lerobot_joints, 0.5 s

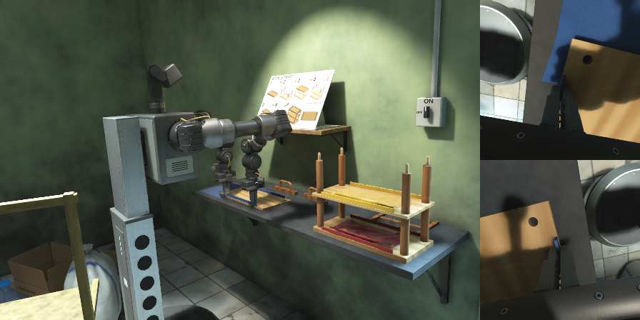R joints 94 13 -119 109 -62 -4 92, 448 -117 831, -1 0 -100, -100 -2 1, 4. L joints 93 15 -117 110 -64 -6 95, 443 121 832, -1 0 -100, 100 2 -1, 4. Torso joints 730. Base. Camera -524 -1418 1368, 56 81 -19, 81 -58 -6
{"right_j1.pos": 94.1, "right_j2.pos": 13.4, "right_j3.pos": -118.9, "right_j4.pos": 108.8, "right_j5.pos": -62.4, "right_j6.pos": -4.4, "right_j7.pos": 92.0, "right_grip.pos": 3, "left_j1.pos": 93.1, "left_j2.pos": 14.7, "left_j3.pos": -117.2, "left_j4.pos": 110.1, "left_j5.pos": -64.2, "left_j6.pos": -5.6, "left_j7.pos": 94.6, "left_grip.pos": 3, "t1.pos": 730.4, "forward.pos": 0.0, "left.pos": 0.0, "turn_left.pos": 0.0}

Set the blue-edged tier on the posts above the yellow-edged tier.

{"right_j1.pos": 98.8, "right_j2.pos": 14.7, "right_j3.pos": -116.0, "right_j4.pos": 112.5, "right_j5.pos": -64.9, "right_j6.pos": -0.9, "right_j7.pos": 94.7, "right_grip.pos": 0, "left_j1.pos": 98.0, "left_j2.pos": 15.5, "left_j3.pos": -114.5, "left_j4.pos": 113.5, "left_j5.pos": -66.6, "left_j6.pos": -1.7, "left_j7.pos": 97.2, "left_grip.pos": 0, "t1.pos": 730.3, "forward.pos": 0.0, "left.pos": 0.0, "turn_left.pos": 0.0}
